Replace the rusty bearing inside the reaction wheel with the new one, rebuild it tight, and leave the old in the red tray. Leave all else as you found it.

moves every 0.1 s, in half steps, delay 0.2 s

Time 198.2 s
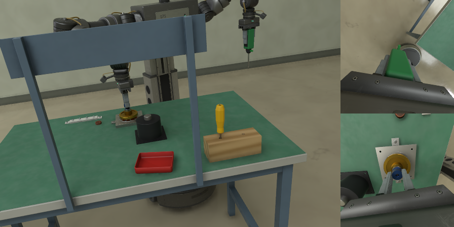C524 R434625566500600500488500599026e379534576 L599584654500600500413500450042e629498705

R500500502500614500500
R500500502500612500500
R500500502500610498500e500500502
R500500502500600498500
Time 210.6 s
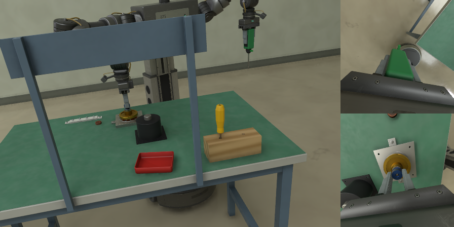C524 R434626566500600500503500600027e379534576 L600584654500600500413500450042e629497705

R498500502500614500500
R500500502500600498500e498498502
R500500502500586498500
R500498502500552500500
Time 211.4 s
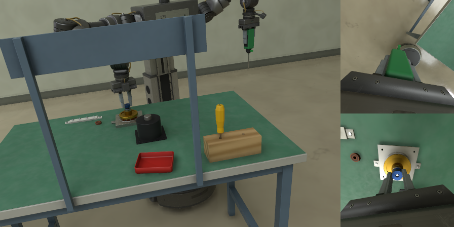C524 R434626566500600500590500544027e379535576 L599584654500600500413500450042e629498705

hold
R502500500500502500514
hold
hold
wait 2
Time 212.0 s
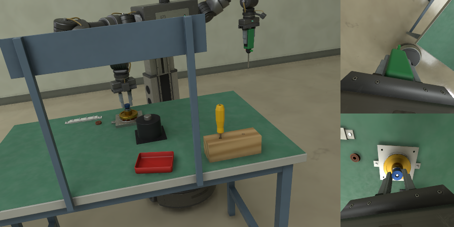C524 R434626566500600500590500543041e379535576 L599584654500600500413500450042e629498705

hold
R498488500
R498470500
R502458498498484500509
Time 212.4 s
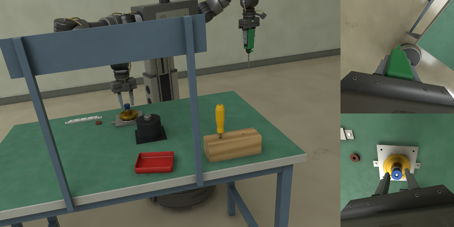C524 R434625566500600500590500543041e379534576 L599584654500600500413500450042e629498705

R503460495498456500500
R510468486500428500500
R517474472502410500500e520480488
R524480463500400500500e530474484
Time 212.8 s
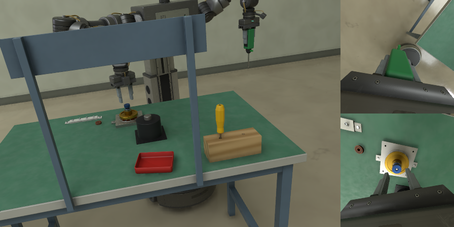C524 R435617565500600500574500567050e378531577 L600584654500600500413500450042e629498705

R529486458500394500500
R527492458500394500500
R529492458500394500500
R527496459498394500500
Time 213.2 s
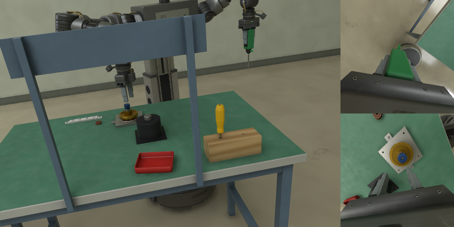C524 R440614556500600500510500600050e385527573 L600584654500600500413500450042e629498705

R527498458498394500500e541486480
R527500458498396500500e540484483
R529500458500394500500e542488482
R527502458500394500500e540490485
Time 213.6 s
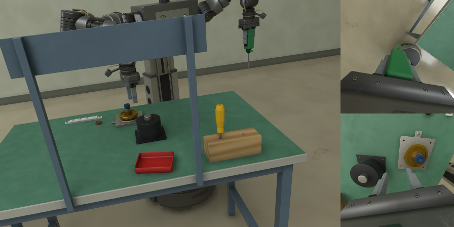C524 R446614548500600500438500578050e393525569 L599584654500600500413500450042e629497705

R529502456500394500500e542490484
R527502457498394500500e544488486
R529502458500396498500e543486488
R527502459500396500500
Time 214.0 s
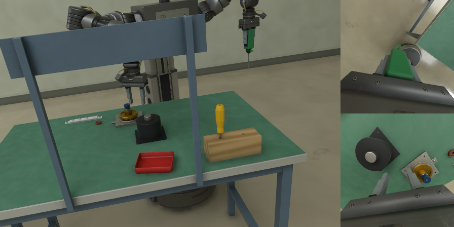C524 R452614538500600500401500513050e403523565 L600584654500600500413500450042e629497705

R527502458498394500500
R527502458498394500500e541504489
R527502458500396500500e545508488
R524502463500408500500e539512489
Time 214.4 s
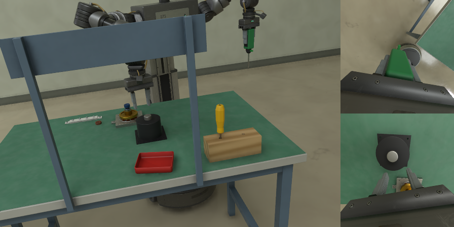C524 R458615530500600500419499441050e412521563 L600584654500600500413500450042e629498705

R519500470500428498500e529508493
R511500484500454500500
hold
hold
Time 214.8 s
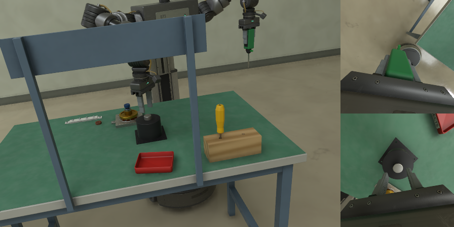C524 R462615523500600500460500408050e419523561 L600584654500600500413500450042e629498705

R498500500500500498500
hold
R500500500500500500500
R500512500
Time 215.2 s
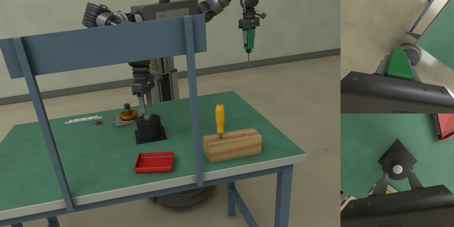C524 R462615523500600500462500407050e419523561 L600584654500600500413500450042e629498705

R498532500
R498544500
R498544498
R500532500
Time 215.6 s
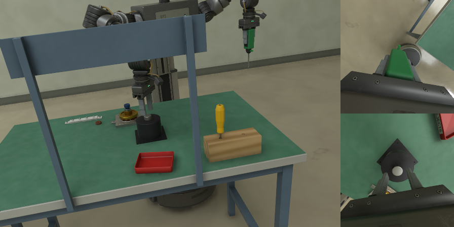C524 R462621523500600500462500407050e420526560 L600584654500600500413500450042e629498705

hold
R500502500
hold
R498500500500500500471
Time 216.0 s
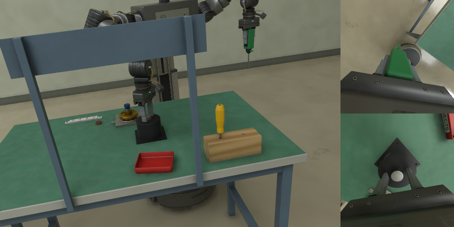C524 R462625523500600500462500407050e420529560 L600584654500600500413500450042e629498705

hold
hold
hold
hold
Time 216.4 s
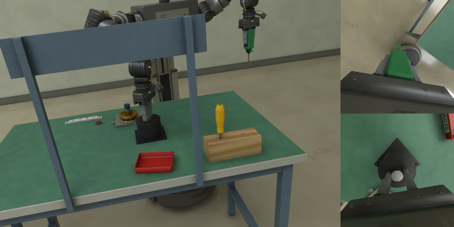C524 R462625523500600500462500407031e420529560 L600584654500600500413500450042e629498705

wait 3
R500480500
R498460502
R493434516
R481418532
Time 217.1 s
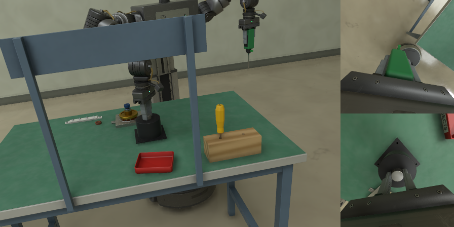C524 R462621523500600500462500407031e420527560 L600584653500600500413500450042e629498705

R467418551
R455432567
R447452579
R444464581e417482535
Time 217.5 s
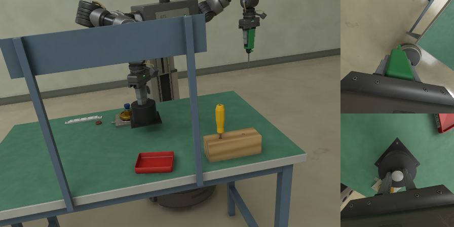C524 R456606533500600499462499407031e407518565 L600584654500600500413500450042e629498705

R442472586e422484539
R443478590e422492541
R441486590e422504543
R443492588
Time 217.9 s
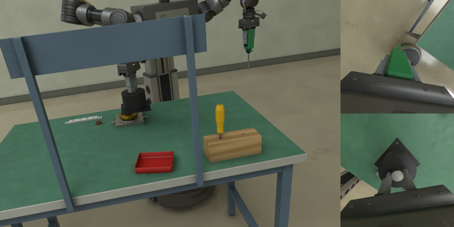C524 R445599550500600499462499407031e390515573 L600584654500600500413500450042e629498705

R452506572
R467522551
R483544528
R496562509500502500500
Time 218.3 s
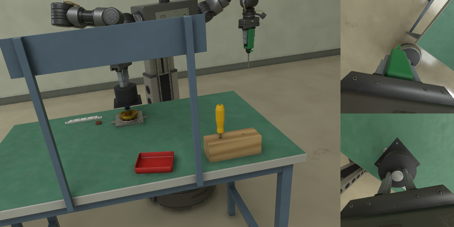C524 R435601565500600499462500407031e378519580 L599584654500600500413500450042e629498705

R500570502500502500500
R500568500
R498552502
R498534502
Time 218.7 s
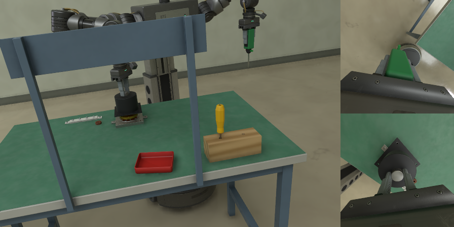C524 R434615566500600500461500408031e378526578 L600584654500600500413500450042e629498705

R498514500
R500504500
hold
hold
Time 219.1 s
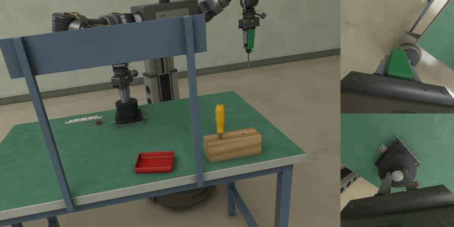C524 R434620566500600500461500408031e379528577 L600584654500600500413500450042e629498705

R500500502
R500504502500498500500
R500508500
R498510500
R498506500
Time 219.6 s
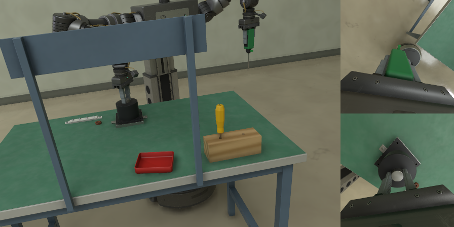C524 R434621566500600500462500407031e379529577 L599584654500600500413500450042e629498705

R500502500500500500517
hold
hold
hold
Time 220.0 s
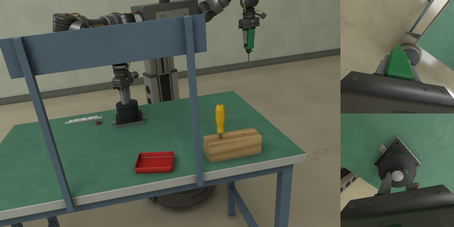C524 R434621566500600500462500407041e379529576 L599584654500600500413500450042e629498705

hold
R498500502
hold
hold
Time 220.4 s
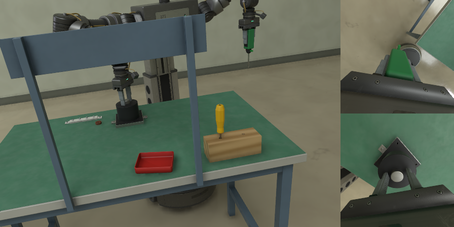C524 R434622566500600500462500407048e379529576 L600584654500600500413500450042e629498705

hold
R500480500
R500460500
R500452500
R500460502
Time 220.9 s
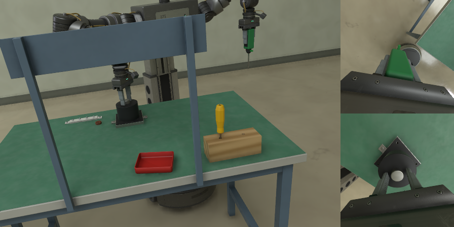C524 R434619566500600500462500407048e378528577 L600584654500600500413500450042e629498705

R500476502
hold
hold
hold
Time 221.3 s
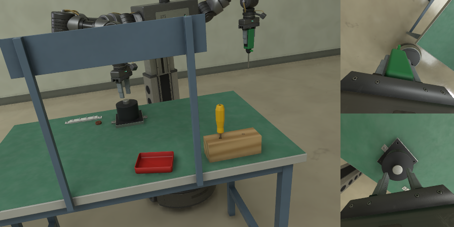C524 R434612566500600500462500407048e378526578 L600584654500600500413500450042e629498705

hold
B500500494
B500500483
B500500469
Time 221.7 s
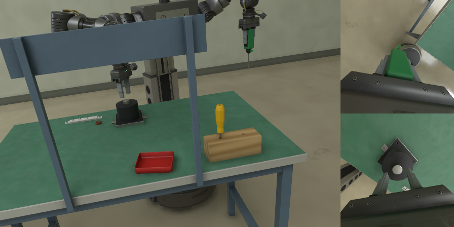C524 R434612566500600500462500407048e377526579 L599584654500600500413500450042e629498705

R496502499 L495496497 B500500456
R494502499 L495496497 B500500445
R494500502 B500500437
L498498501 B500500430
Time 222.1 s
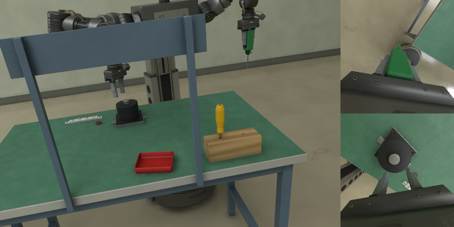C524 R421612572500600500453500412048e363526592 L594584642500600500409500459042e629498687

B500500424
R498500501 B500500421
L497496499 B500500421
B500500422
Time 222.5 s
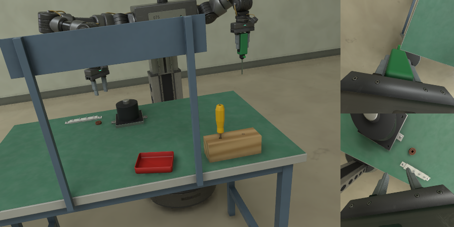C524 R395612587500600500436500423048e343526620 L580584620500600500402500479042e622498655

B500500426
L501498502 B500500431
B500500439
B500500449
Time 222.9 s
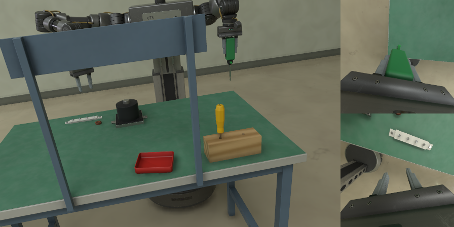C524 R372612610500600500420500440048e328526653 L559584600500600500400500502042e609497626

R503498500 B500500460
L503498503 B500500472
B500500485
R503500497 L504498501 B504500494
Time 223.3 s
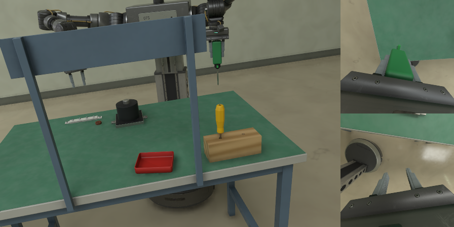C524 R360612626500600500413500451048e324526672 L544584590500600500401500516042e599498610

B514500494
B528500489
B541499482
B552499477
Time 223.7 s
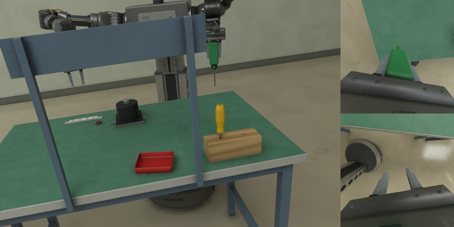C524 R358612626500600499411499454048e322526670 L541583586500600500402500518042e596498602

R497504495 B560499474
B562499474
R500498503 B561498473
B553499477
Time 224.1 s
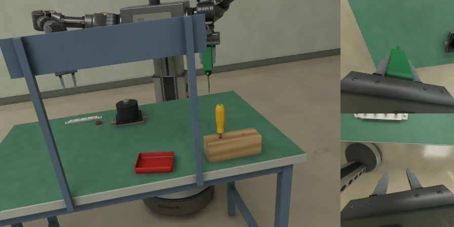C524 R349612611500600500408500460048e316526658 L528584559500600500403500525042e584498571

B544499482
B531500487
B516500492
hold
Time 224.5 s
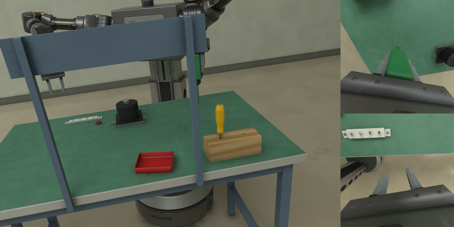C524 R339613599500600500406500466048e310526649 L515584535500600501405500531042e572498547

hold
hold
hold
hold
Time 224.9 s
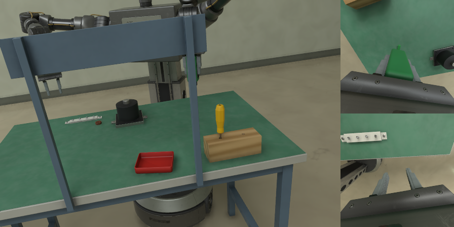C524 R338612599500600500406500467048e309526649 L514584534500600500405500532042e572498545

R521506489500486500474
R550508484500468500500
R577510477500452500500
R593512468500442500500
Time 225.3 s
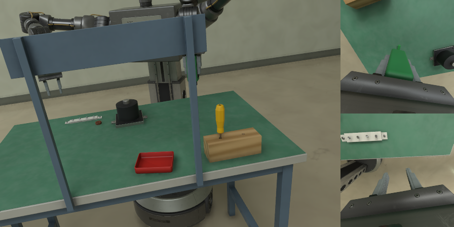C524 R341613597500600500408500460038e310525644 L513584533500600500405500532042e572498545

R600516463500436500500e537480382
R600520463500434500500e547486377
R599524465501434498500e556498377
R598530466499436497500e558512386
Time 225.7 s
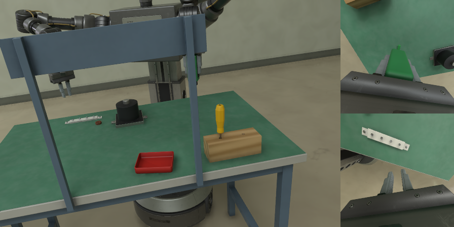C524 R360616590499600500433499426022e317522620 L513584533500600500405500532042e572498545

R589544470499438497500
R578560473498436499500
R555578480500436500500
R533586488500444500500
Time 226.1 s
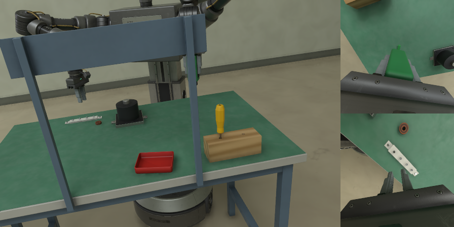C524 R380624583500600500474500403022e330528596 L514584533500600500405500532042e572498545

R515574495498464499500
R503550499498486499500e505542491
R499524502e501516498
Re500504500
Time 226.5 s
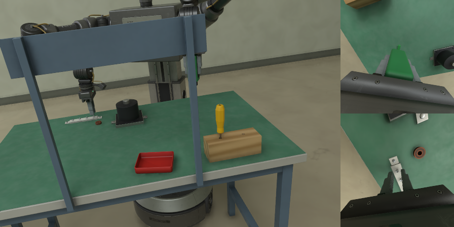C524 R386640581500600500508500400022e335541590 L513584533500600500405500532042e572498545

R500500500500500500500
hold
hold
hold
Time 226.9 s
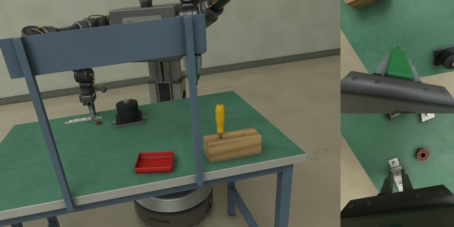C524 R386642581500600500508500400022e335541589 L514584533500600500405500532042e572498545

R499498502
R499498502500500500479
hold
hold
